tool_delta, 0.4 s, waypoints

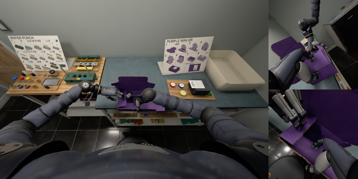R 14 636 260, -16 90 -40, -16 37 91, 63, tips 15 7 124, 24 86 125, 6 85 124, -9 40 66, -21 39 59. L -112 580 298, 39 92 1, -92 39 -2, 46, tips 15 -17 124, 23 -79 125, 6 -78 125, -10 -40 66, -22 -39 60. Base. Head 0 57. Camera 1547, 0 84 55, 100 0 0

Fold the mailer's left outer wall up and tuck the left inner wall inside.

R496504508503500501510t500503500i500500500m500525501r500500500l500500500 L499497522501500500495t499501500i501504500m500503500r500500500l500500500 B500500500
